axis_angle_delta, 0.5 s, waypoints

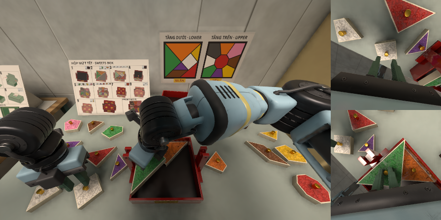R 389 64 101, 14 25 -96, 87 -49 0, 13. L 317 254 81, -15 -5 -99, 32 -95 0, 31. Base. Head 0 41. Camera 219 0 452, 75 0 -66, 0 -100 0

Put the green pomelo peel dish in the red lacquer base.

right position: 0.0 0.1 -1.0; gripper: 0.0
left position: 0.0 -0.1 0.0; rotation: 0.79 -0.22 -0.57 0.5
base: 0.0 0.0 0.0
